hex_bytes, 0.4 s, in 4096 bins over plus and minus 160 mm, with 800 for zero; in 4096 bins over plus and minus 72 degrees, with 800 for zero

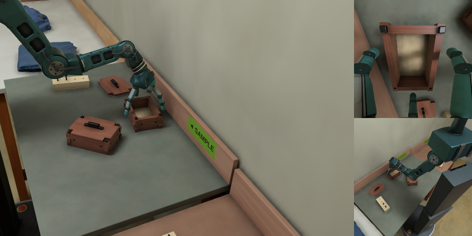R -87 795 1244, -1 100 0, -99 0 16, 148, tips 0 -87 151, 75 43 151, -75 43 151. Base. Camera 860, 4 56 82, 100 -7 0

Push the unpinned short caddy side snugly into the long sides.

8067FC8E4800800800000800800800800800800800800800800800800
